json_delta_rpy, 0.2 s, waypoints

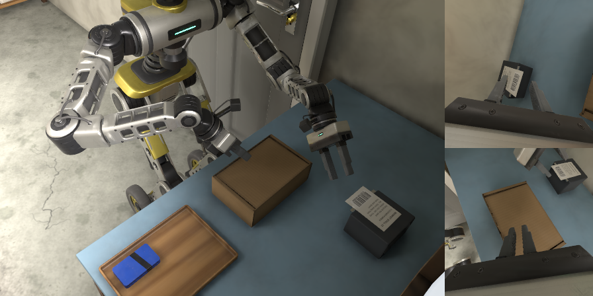R 498 -98 129, 37 55 -75, 93 -21 30, 14. L 693 58 121, 80 -29 -52, -56 -9 -82, 46. Base. Camera 979 -585 889, -51 44 -74, 63 77 2

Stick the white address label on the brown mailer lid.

{"right": {"position": {"x": 23.2, "y": -38.0, "z": 14.4}, "rotation": {"roll": 2.8, "pitch": 11.2, "yaw": -5.7}, "grip": 0.00}, "left": {"position": {"x": 7.3, "y": 7.8, "z": -2.1}, "rotation": {"roll": 9.0, "pitch": -3.1, "yaw": 8.8}, "grip": 0.45}, "base": {"forward": -0.2, "left": 0.0, "turn_left": 0.0}}
